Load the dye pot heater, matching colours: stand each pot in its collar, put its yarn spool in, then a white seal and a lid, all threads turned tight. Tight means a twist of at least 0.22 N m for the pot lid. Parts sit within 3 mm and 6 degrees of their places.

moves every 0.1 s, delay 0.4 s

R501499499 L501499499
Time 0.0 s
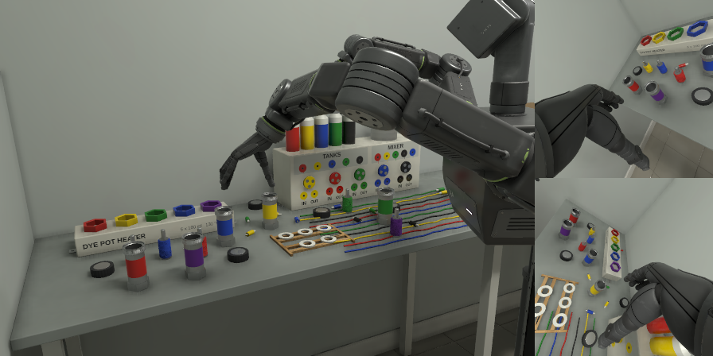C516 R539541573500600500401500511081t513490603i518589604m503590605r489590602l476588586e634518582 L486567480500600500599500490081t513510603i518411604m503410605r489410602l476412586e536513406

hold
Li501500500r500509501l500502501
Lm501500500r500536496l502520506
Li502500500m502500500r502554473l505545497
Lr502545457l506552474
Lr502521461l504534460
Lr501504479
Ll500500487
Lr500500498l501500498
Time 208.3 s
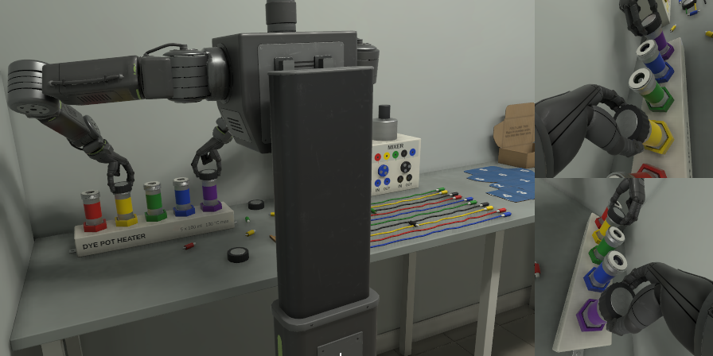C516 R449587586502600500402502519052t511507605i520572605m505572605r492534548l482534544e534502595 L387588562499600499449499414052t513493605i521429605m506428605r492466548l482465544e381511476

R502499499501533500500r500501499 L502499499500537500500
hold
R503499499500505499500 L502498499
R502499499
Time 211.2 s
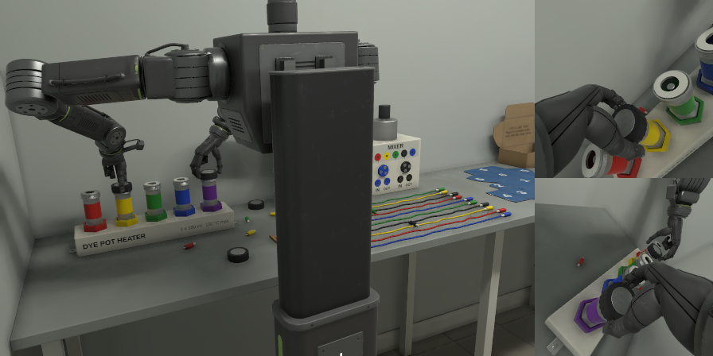C516 R449587587501600500421501439062t513502605i520577605m506577605r492535553l482532549e536520595 L388588561500600498537498407062t513498605i520423605m506423605r492466555l482467548e381511474

hold
hold
R503499499
hold
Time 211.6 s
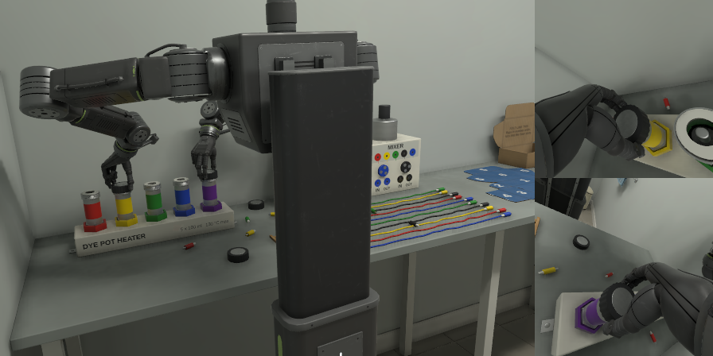C516 R449587587499600499475499403062t513502605i520577605m506577605r492535554l482532550e520523589 L388588562501600500590500456062t513498605i520423605m505423605r492466555l482467550e382514486

R502500500501502500500t499504500i500494500m500495500 L502500500499502500500t500495500i500506500m500506500
R502499500501505499500t499510500i500489500m500489500 L502500499499505500500t500489500i500512500m500511500
R502499499501508499500t500511500i500489500m500489500 L502500499500508501500t500492500i500507500m500508500
R502499499500510500500t500501500i500499500m500500499 L502499499500510501500t500495500i500501500m500501500
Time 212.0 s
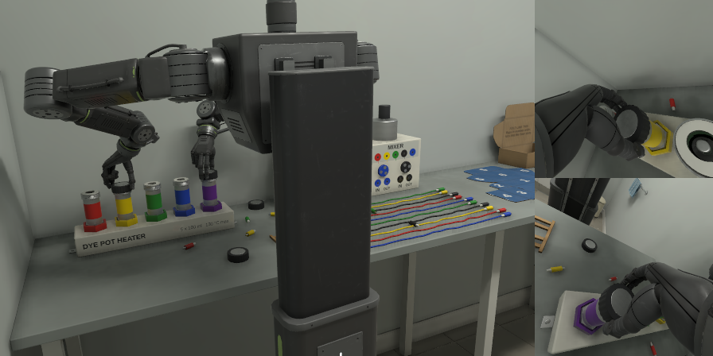C516 R449587587499600500481499402062t513502605i520577605m506577605r492534555l482532550e518523588 L388587562500600500593500464062t513498605i520423605m505423605r492466555l482467550e382515488

R502499499500512500500t501509500i499497500m500498499r500500499l501501499e511497504 L502499499500513500500t500488500i499504500m500503499r500500498l500500498
R502499500500517500500t502516499i499494500m499494499r500500497l501500498 L502499499500517500500t500481499i499508500m500506499l501500498
R502499500501528500500t503518499i499492500m499492499 L501499499500529500500t500483499m500508499r500500497
R502499500501542500500t503518498i499490499m500490498l501500498e534489514 L501500499500545500500t500482498i499511500m500510499l501499498
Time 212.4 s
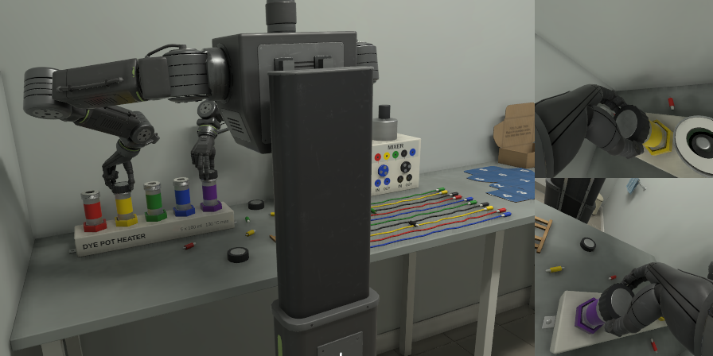C516 R449587587500600500477500403054t512505605i520571605m506572606r492534555l482532550e519523589 L388588562500600500592500460054t513495605i520428605m505428606r492466555l482467550e382514487

R502499499500553501500i499488499m500489498r500500498l501500498 L502500499500558500500r500500498
R502499499500557501500t501517498r500500498e533469512 L502500499500565499500r500500498l500500498
R502499499499553501500m500490499r500500498l500500498 L502500499501560500500m501509498r500500498l500500498
R502499499499539501500 L501499499502544500500
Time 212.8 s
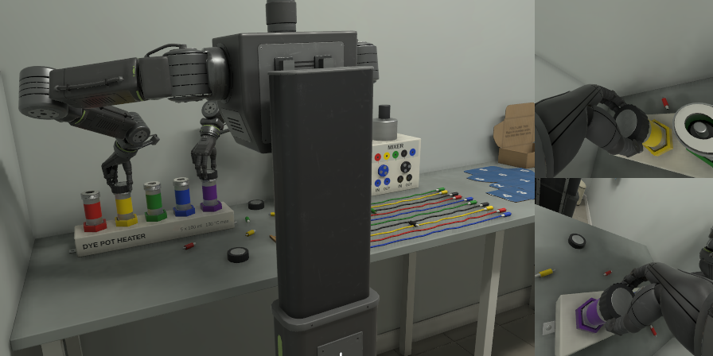C516 R449587587501600501459501409053t512507605i520573605m505573605r492534553l482533548e524522591 L388588562500600499582500442053t513493605i520427605m505428605r492466553l482467548e381514483

R502499499499527501500i499490500r500500498l500500498 L500499500502529500500i500511499r500500498l500500498
R502499499500518501500 L501499500501520500500
R502499499500515500500 L502499500500517500500
R502499499500514500500t502518498r500501498l500501499e482470493 L502499499500516500500t502482498r500499498l500499499
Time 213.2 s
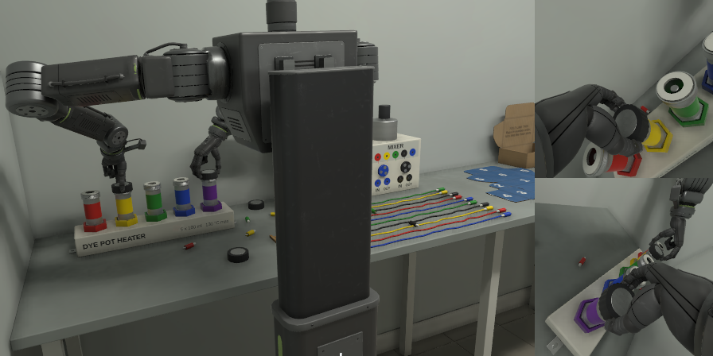C516 R449587587502600501414502450052t513507605i520572605m505572605r492534551l483533546e535513596 L388588562500600498526498403052t512492605i519427606m504427605r492466551l482467546e381511473

R501499498500514500500 L502499499500516500500
R502499497500514500500e473465486 L501499499500516500500
R503500495499513499500e496495498 L501499499500516500500
R503500497500520499500e522527510 L501499499500523500500
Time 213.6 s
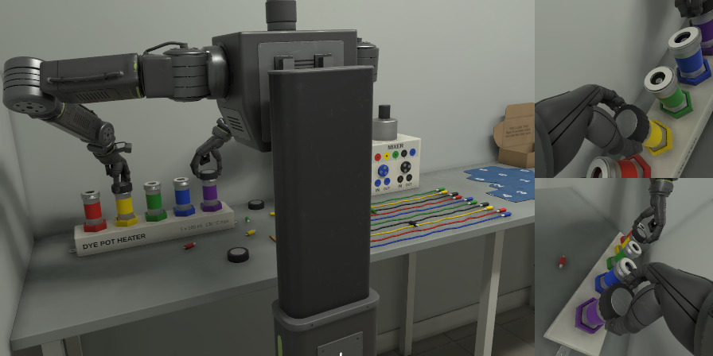C516 R449587587501600500403501475052t512507605i520572605m505572605r492533549l482533545e534504596 L388588562499600500496500400052t512493605i520428605m505428605r492466549l482467544e381509472

R503500501500531499500 L502500499500534501500
R503499504501542501500 L503500500500544500500t500482498r500499499l500499499
R502499503501550501500 L503499500500554500500
R501499501501557501500e495533499 L502499499500562499500e505513543
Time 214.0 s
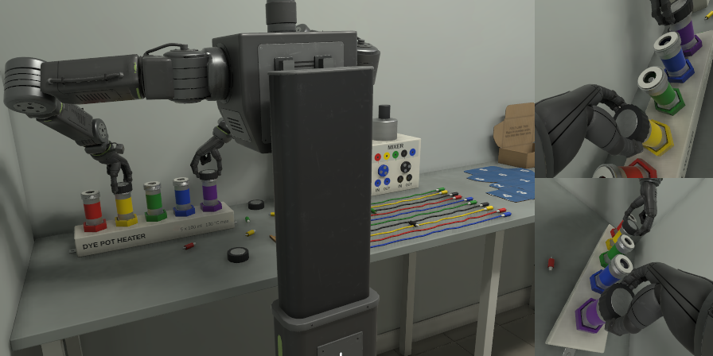C516 R449587586501600500400501491052t512507605i520572606m505572605r492534548l482534544e527493592 L388588562500600500478500402052t513493605i520428605m505428605r492466548l482466543e381510473

R501499500501561500500 L502499499501568499500
R501499500501562500500e466515490 L502499499501569499500
R502499500501548500500 L503499499500553500500
L503499499500530500500
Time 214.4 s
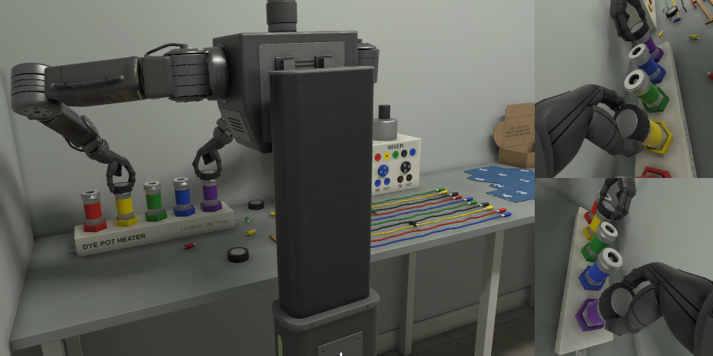C516 R449587587501600499405502531052t512507605i520572606m505572605r492534548l482534544e536508596 L388588562499600499438499422052t513493605i520428605m505428605r492465547l482465543e381513479

L502499499
hold
hold
hold
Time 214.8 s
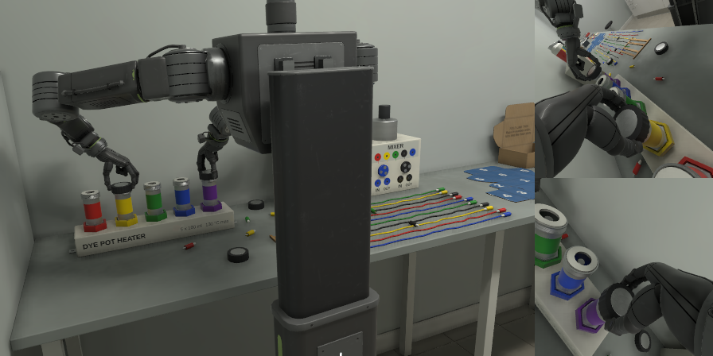C516 R449588587500600499445501583052t513507605i520572606m505572605r492534548l482534544e528514594 L388588562501600501401501486052t513493605i520428605m505428605r492465547l482465543e384517495

R502499499
hold
R503498498
hold
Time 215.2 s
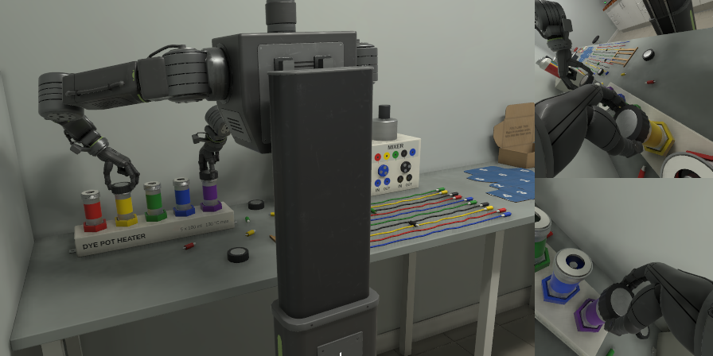C516 R449587587500600500452500588052t513506605i520571606m505571605r492534548l482534544e526515593 L388588562500600501400500495052t513493605i520428605m505428605r492465547l482465543e384517498

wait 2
R502498499500496500500t501511499i499494499m500495499r500501500 L502499498500496500500t501489500i499506500m500505500
R502498499500491500500t500502500i500499500m500499500r500501500 L502499498500491500500t500498500i500501500m500501500
R502498499500483500500t500499500i500501500m500501500r500499500 L502499498500483500500t500501500i500499500m500499500
R502498499500475500500t499499500i500501500m500501500r500499500e514491505 L502499499500475500500t501501500i500498500m500499500e495495483
R501499499500462500500t499498500i500502500m500502500 L502499499500459500500t501501500i500498500m500498500
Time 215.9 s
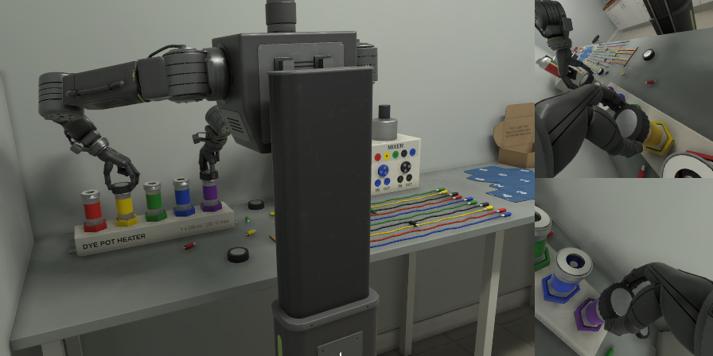C516 R449587587500600500452500588052t513506605i520571606m505571605r492534548l482534544e526515593 L388588562500600501400500495052t513493605i520428605m505428605r492465547l482465543e384517498

R502499499499450500500t499497500i500502500m500503500e522480507 L501499499500445500500t501502500i500497500m500497500
R502500498499441500500t500497500i500503500m500503500 L501499498500435501500t501503500i500497500m500497500
R503499498499439500500i500502500m500502500e500462499 L501498499501433500500r500500501l500501501e495486459
R502499499499448501500 L502497499502442500500t500501500r500502502
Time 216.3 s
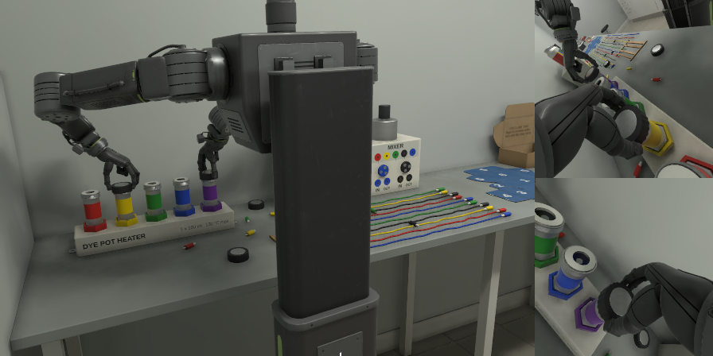C516 R449587587501600500439500579056t514505605i520574605m505573605r492534548l482534544e529514594 L388588562500600500402500479056t512495605i521427605m505427605r492465547l482465543e383517494

R501497502500459502500i500499500e483468493 L502497500502454499500r500501505l500502504
R499497503500469502500e497498499 L503498500502463499500r500501504
R499498502501472502500e515531506 L503499500501467499500
R501499500500469500500r500500502l500499503 L504499500500465500500r500500502l501501503
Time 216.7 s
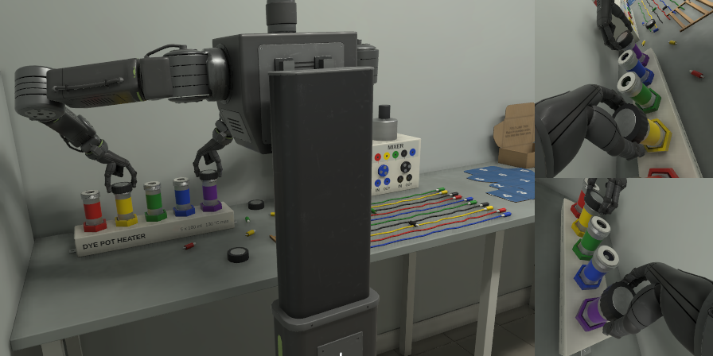C516 R450588586503600500404503528062t513502605i520577605m505577605r492534548l482534544e535506596 L387588562498600498437498422062t513498605i521424605m505424605r492465547l482465543e381513479

R504499499500463500500r500501504 L504498500500460500500
R504499499499458500500r500500504 L502498500500454500500r500500502
R503500498499452501500t499500500i500501500 L500498500501446501500l500500501
R501500498499445501500r500500502l500500501 L499498501501439501500r500500502l500500501
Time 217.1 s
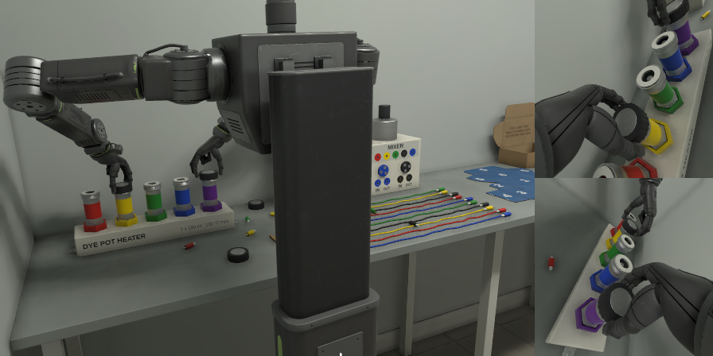C516 R449587587501600501401501486062t513502605i520576605m505577606r492534548l482534544e533501595 L387588561500600500482500402062t513498605i520423605m505423605r492466551l481467546e381509474

R501500499500440501500l500500501e455520484 L499498501502433501500
R501499499500438501500r500500502l500500501 L500498502501431501500i499500500l500500501
R501499499500451500500l500500501e449499480 L502498501501446502500
R501499498500471500500r500500502l500500502 L503499500500468502500
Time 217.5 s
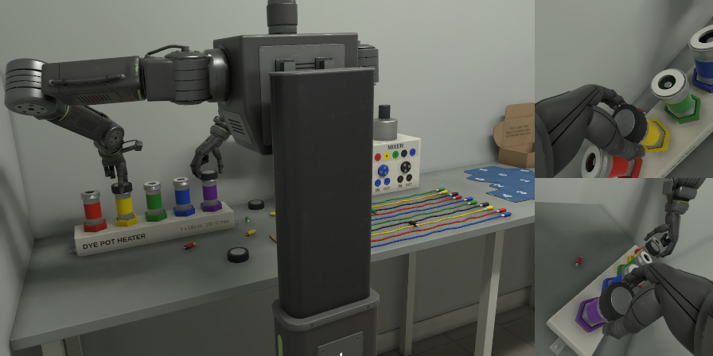C516 R450587587502600501418502443062t513502605i520576605m505577606r492534552l482533547e536518596 L388588561500600498532498405062t513498605i520423605m505423605r492466553l482468549e381511473

L502499499500487501500
L502499498r500500501
hold
hold
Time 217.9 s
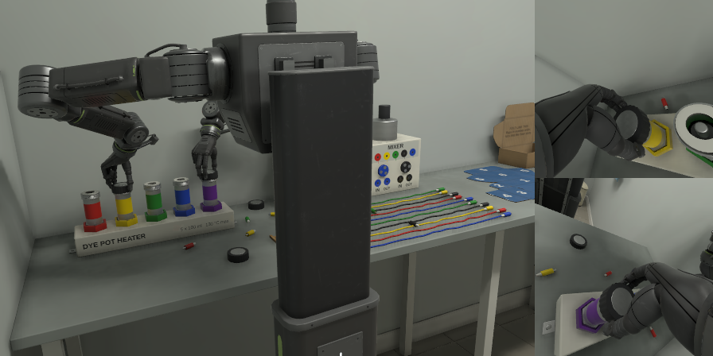C516 R449587587500600500471500404063t512502605i520577605m505577606r492534554l482533548e522524590 L388588562501600500588499452062t513498605i520423605m505423605r492466555l482468550e382514485

hold
hold
R501500500 L501500500
hold
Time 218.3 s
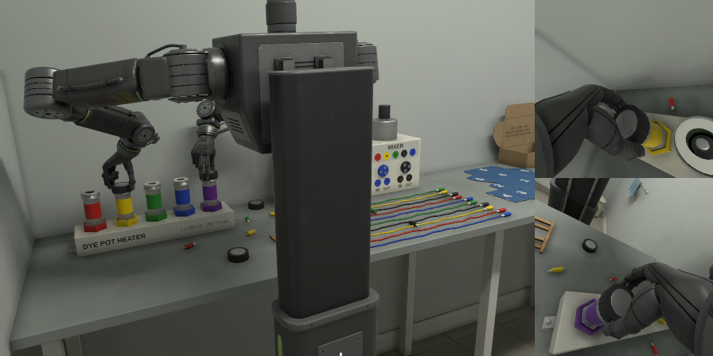C516 R449587586500600500481500402063t512502605i520577605m505577606r492534555l482533549e518523588 L388588562500600500593500463062t513498605i520423605m505423605r492466555l482468550e382515488

R502500500
hold
hold
hold
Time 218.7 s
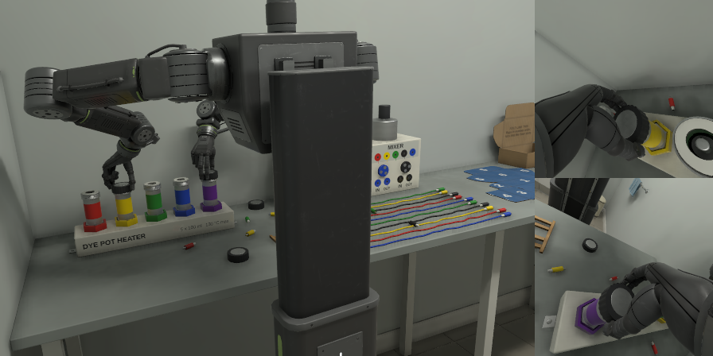C516 R449587587500600500481500402063t512502605i520577605m505577606r492534555l482533549e518523588 L388588562500600500593500462062t513498605i520423605m505423605r492466556l482468550e382515488

R501499499500503500500t500504500i500496500m500496500 L501499499500503500500t500496500i500505500m500504500
R501498499500506500500t500509500i500491500m500491500 L501498499500507500500t500491500i500510500m500510500
R501498499500509501500t500512500i500488500m500489500 L501498499500509500500t500498500i500501500m500501500
R502498499500511501500t500501500i499500500m500500499 L502498499500511500500t500492500i500503500m500502500r500500499l500500499
R502499499500515501500t501508500i499499500m500499499r500500499l501500499 L502498499500515500500t500485499i500506500m500504499r500500497l501500498
R502499500500521500500t502516499i499496500m500496499r500500497l501500498 L502499499500521500500t500481499i500509500m500508499
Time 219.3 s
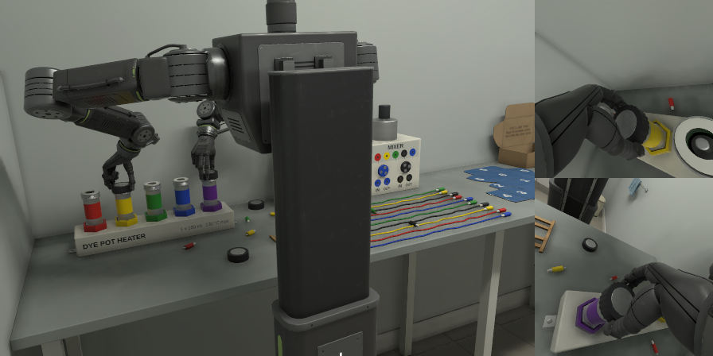C516 R449587587500600500479500402059t512503605i520575605m505575606r492534555l482533549e518523588 L388588562500600500592500461058t513496605i520426605m505425605r492466556l482468550e382515488

R502499500500535500500t502517499i499493500m500493499e528493512 L501499499500537500500m500509499l501499498
R501499499500548500500t502518498i499489499m500489498l501500498 L501499499500552500500t500481498i499511500m500510499r500500498l501500498
R502499499500555501500r499500498l500500498e536477514 L501499499500562500500r500500498e498489468
R502499499500556501500r499500498 L502500498501563500500r500500498l500500498
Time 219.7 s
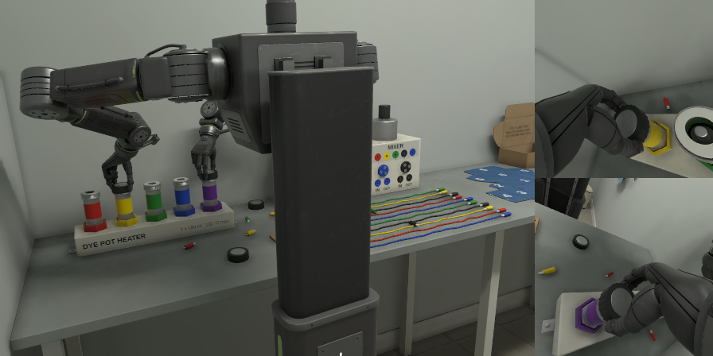C516 R449587587500600501466500406054t512506605i520573605m505573605r492534555l482533549e522523590 L388588562500600499585500448053t513493605i520427605m505427605r492466554l482468549e382514485

R502499499499546502500t502518498r500500498l500500498 L501499499501552500500r499500498l500500498
R502498499499533502500m499490499r500500498 L501499500502537500500
R502499499499522501500e494472499 L500499500501524500500i499512499r500500498l500500498e500498502
R501499499500516500500t501519498r500500498l500501498 L501499500500518500500e499495505
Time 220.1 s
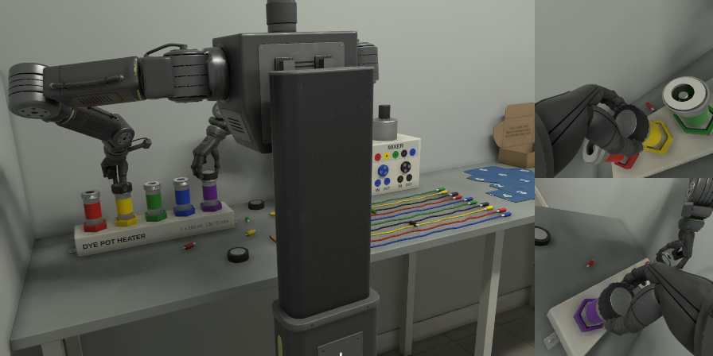C516 R449587587501600501423502437052t512507605i520572605m506572605r492534552l482533546e533519595 L388588562500600498542499409052t513492605i520427605m505427605r492466552l483467546e381512475

R501499499500515500500 L501499499500516500500
R501499498500514500500 L501499499500516500500i499511499r500499499l500499499
R501499498500514500500m500491499r500501499l500501499 L501499499500516500500
R502501491498512499500e486483493 L501499499500516500500
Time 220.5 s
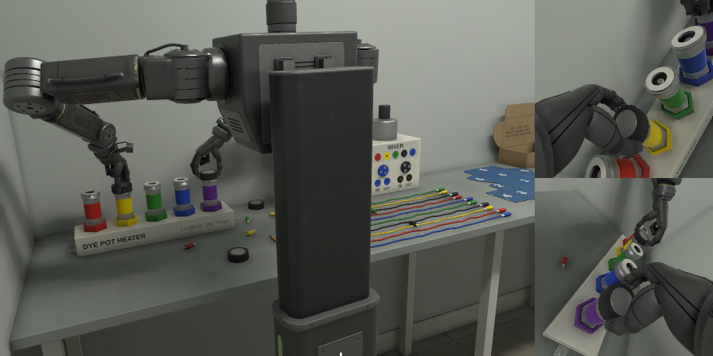C516 R449588587500600500405500469052t513507605i520572605m505572605r492534550l482533545e536508596 L388588562499600500502500400052t513493605i520428606m505428605r492466550l482467545e381510472

R502500495499516499500e519525508 L501499499500519500500
R503500498500527500500e541559517 L501499499500531500500r499499499l500499500
R503500506502541500500t505519498r500501499l500501500 L502499500500544500500
R503500507502552501500 L503499500500556500500
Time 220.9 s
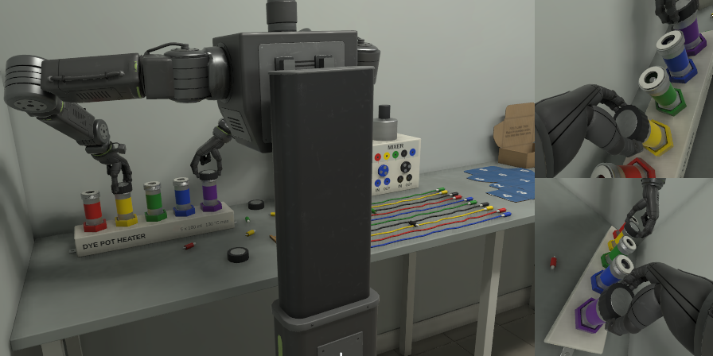C516 R449588587500600500401500487052t512507605i520572605m505572605r492534548l482534543e529496593 L388588562500600500481500402052t513493605i520428605m505428605r492466548l482466543e381509474

R501499504501559501500e496537498 L502499499501563499500e505513542
R500499501501562501500e481525494 L501499499501568499500
R500499500501563501500e466515490 L501499499500570499500
R501499500501551501500e466506490 L502499499500557500500
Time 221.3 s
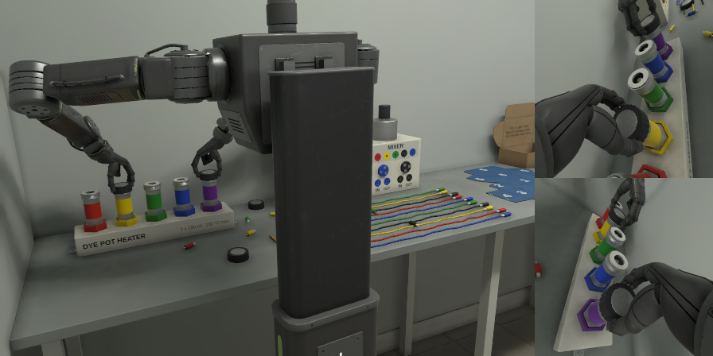C516 R449588586502600500402502519052t511507604i520572605m505572605r492535547l482535543e536507596 L388588562499600499447499415052t513493605i520428605m505428605r491465548l482465543e381511476

R502498500501532500500 L502499499499535500500
hold
hold
hold
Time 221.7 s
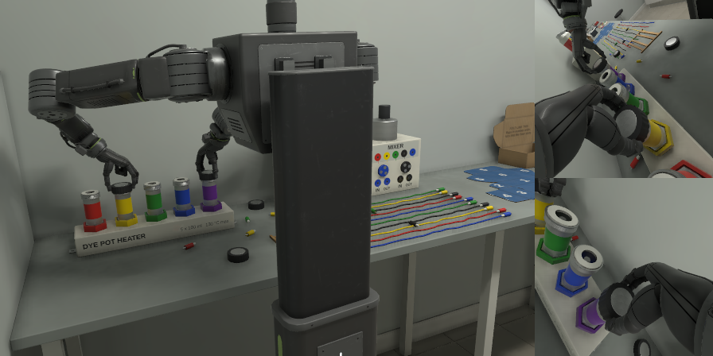C516 R449588587501600499430501572052t512507605i520572605m505572605r492536547l482535543e532517595 L388588562500600501406500467052t513493605i520428605m505428605r491465548l482465543e382515491

Rt501519498
hold
hold
R502498499 L502498498
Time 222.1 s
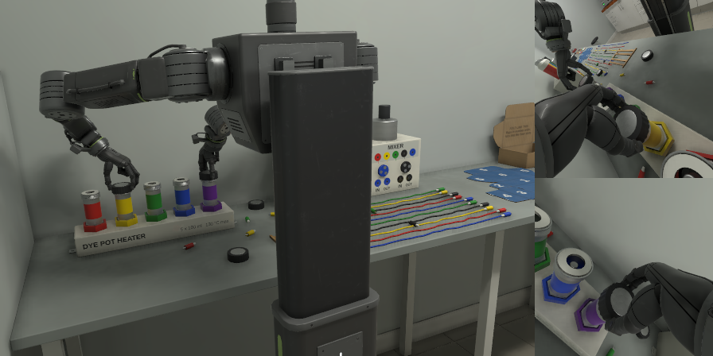C516 R449588587500600500453501588052t513507605i520572605m505572605r492536547l482535543e527517593 L388588562500600500400500497052t513493605i520428605m505428605r491465548l482465543e384516499

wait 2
R502497499500499500500t500518498 L502498498500499500500t500482498r500499499
R502497499500496500500t500509499i500496500m500496499 L502498498500496500500t500492500i499505500m500504500
R502498499500491501500t500499500i500501500m500501500 L502498499500491500500t501500500i500499500m500500501r500501500
R501498499501484501500 L502498499500484500500t501501500m500499500r500501500
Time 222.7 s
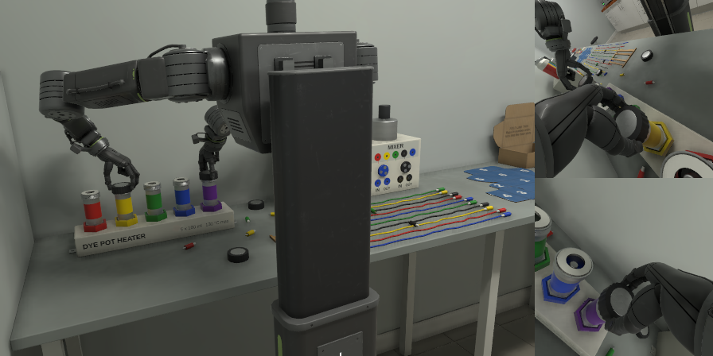C516 R449588587501600500453501588052t513507605i520572605m505572605r492536547l482535543e527517593 L388588562500600500400500497052t513493605i520428605m505428605r491465548l482465543e384516499

R502498499501475501500t500499500i500502500m500502500 L502499499501475500500t501501500i500498500m500498500
R502499499500462500500t500499500i500502500m500502500e522488507 L502499498501459500500t501501500i500498500m500498499
R502500499499449500500t500497500i500503500m500503500 L501499498500444501500t501503500i500496500m500497500
R502500499499441500500i500503500m500503500e517472505 L501499498500434500500i500497500e492487453
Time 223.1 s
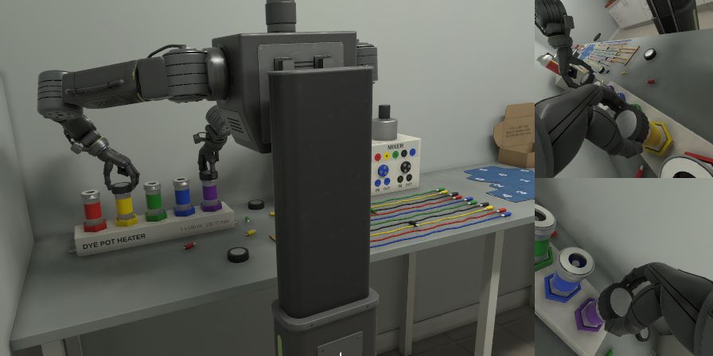C516 R449587587501600499449501586054t513506604i520573605m505572605r492536547l482535543e528517593 L388588562500600500400500493054t512494605i520427605m505427606r491464547l482465543e384516497

R502499499499439500500r500499501l500499501 L501499499500432500500t500502500r500500501l500500501
R502498500500446501500r500498503l500500502e491460497 L502498500501440500500r500501503l500501503
R501497502500456502500r500499505l500499503e491477497 L503498500502450500500e499488480
R499497502500463502500r500499504e504510501 L503498500502458500500l500500502e500493490
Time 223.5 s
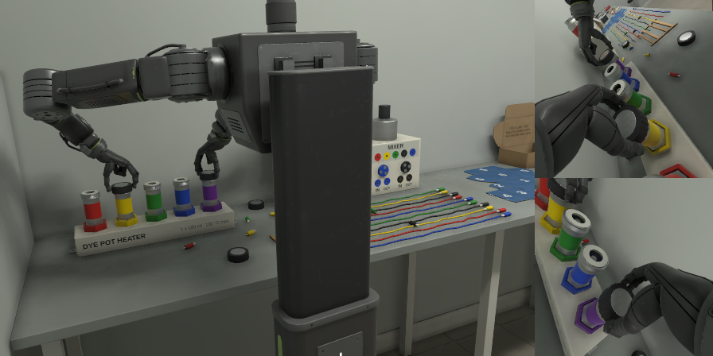C516 R449587586501600500415501553060t513503605i520576605m505575605r492536547l482535543e534513595 L388588562499600499416499445060t513497605i520424605m505424606r491465547l482465543e382515487

R499499501500465501500r500499503l501497503e515542503 L504499499502460499500r500500502l500500501
R501499500500462501500m501500500r500499502l501498503 L503497500501458499500r500500503l500500501
R504500499499459501500l501499503 L503498500501455500500m500500499r500500504l500500501
R504500499499455501500r500500502 L501498501501450501500r500500502l500500501
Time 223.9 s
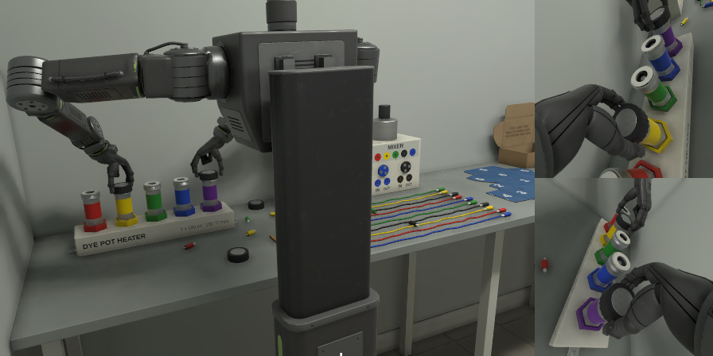C516 R449587587501600500400501495063t513502605i520577605m505577605r492534551l481535545e534502595 L387588561499600499470498405062t513498605i520423605m505423606r491466550l481466546e381509476

R502500498500449500500 L500498501501442501500r500500501l501500501
R501499498500442500500l500500501e458519486 L499498501502435501500
R501499499500438500500r500501501l500500501e445508481 L499498501501430501500e503509545
R501499499499444501500e445498479 L500498500501437501500r500500501l500500501
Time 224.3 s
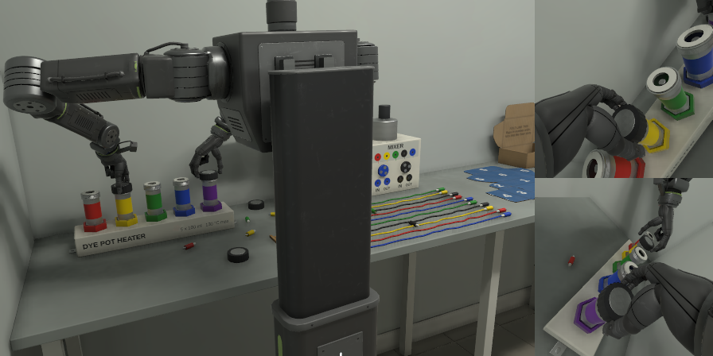C516 R449587587501600500412501453063t513502604i520577605m505577605r492533553l482533548e538516596 L388588561500600498518498402063t513498605i520423605m505423605r491466554l481466547e381509472

R501498499500463501500 L502498500500458501500
Lr500500501
Lr500500501l500500501
hold
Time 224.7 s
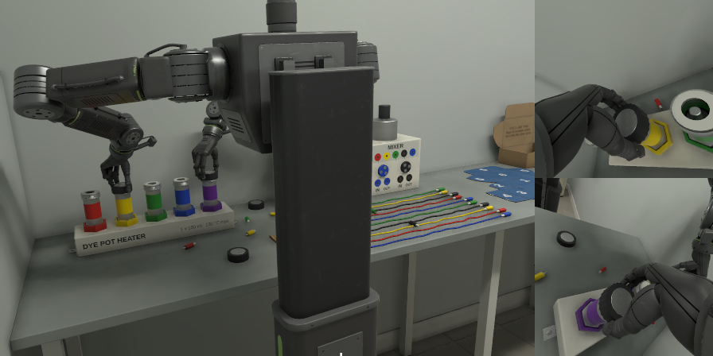C516 R449587587500600500459500409063t513502604i520577605m506577605r492534555l482533550e527524592 L388588562501600500580499440063t513498605i520423605m505423605r492466554l482466548e381513480

hold
Ll500501501
hold
R501500500
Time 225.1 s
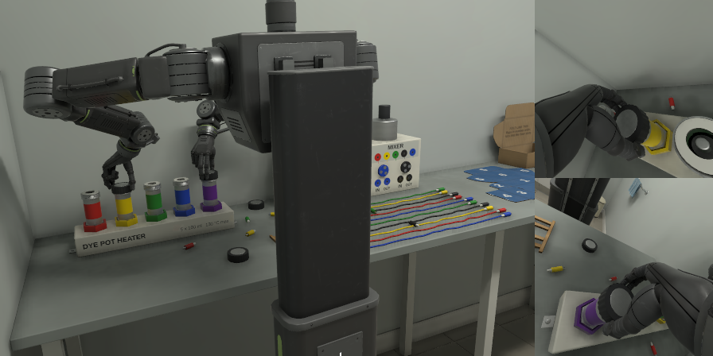C516 R449587587500600500481500402063t513502604i520577605m506577605r492534555l482533550e518523588 L388588562500600500593500463063t513498605i520423605m505423605r492466555l482466549e382514488

R501501500 L501499500l501500500
L501499500
R502500499
hold
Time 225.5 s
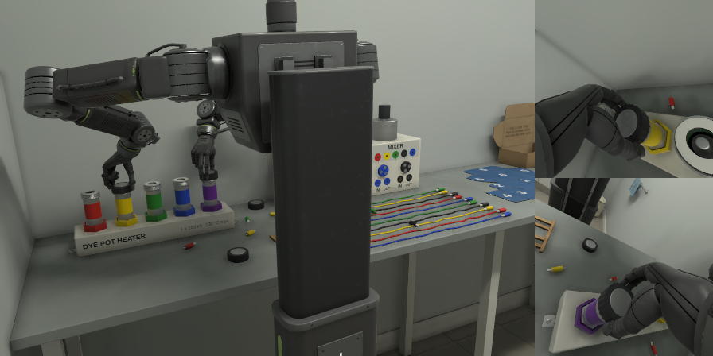C516 R449587587500600500481500402063t513502604i520577605m506577605r492534555l482533550e518523588 L388588562500600500593500463063t513498605i520423605m505423605r492466555l482467550e382514488

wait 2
R502499499500503500500t500505500i500495500m500496500 L502499500500503501500t500496500i500505500m500505500
R502499499500506500500t500510500i500489500m500490500 L502499500501507501500t500490500i500510500m500510500
R502499499500509500500t499512500i500488500m500488500 L502499499501510501500t500489500i500512500m500511500
R502499499500511500500t500504500i500498500m500499499 L501500499501511500500t500496500i500501500m500501500
